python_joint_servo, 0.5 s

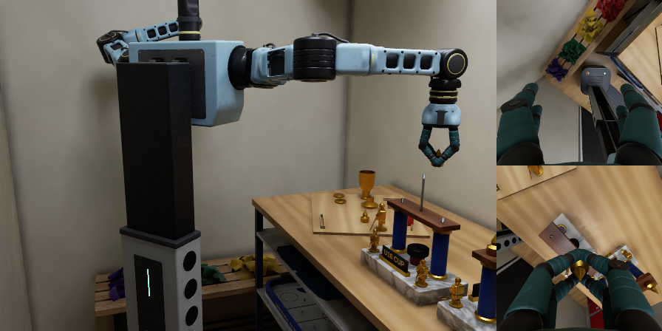R joints 82 133 -86 90 -84 87 -142, 112 -684 287, 1 0 -100, 15 -99 0, 0, tips 20 -1 129, 19 5 130, -19 3 129, -19 -3 129. L joints 117 66 -90 122 -68 105 -32, 368 241 420, 0 0 -100, 0 -100 0, 112, tips 19 66 131, 19 -66 131, -19 -66 131, -19 66 131. Torso joints 865. Base. Camera -1031 -885 534, 82 52 -23, 54 -84 -1
right.servo_j([1.429, 2.321, -1.509, 1.572, -1.467, 1.521, -2.472])
right.gripper.move(0.000)
right.move_thumb(0.020, -0.001, 0.129)
right.move_index(0.019, 0.005, 0.130)
right.move_middle(-0.019, 0.003, 0.129)
right.move_ring(-0.019, -0.003, 0.129)
left.servo_j([2.034, 1.157, -1.576, 2.123, -1.182, 1.824, -0.554])
left.gripper.move(0.112)
left.move_thumb(0.019, 0.066, 0.131)
left.move_index(0.019, -0.066, 0.131)
left.move_middle(-0.019, -0.066, 0.131)
left.move_ring(-0.019, 0.066, 0.131)
torso.move(0.865)
base.move(0.000, 0.000, 0.000)

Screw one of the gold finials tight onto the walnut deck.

right.servo_j([1.517, 2.361, -1.754, 1.338, -1.481, 1.358, -2.799])
right.move_thumb(0.018, 0.010, 0.123)
right.move_index(0.019, -0.014, 0.119)
right.move_middle(-0.019, -0.014, 0.120)
right.move_ring(-0.019, 0.014, 0.119)
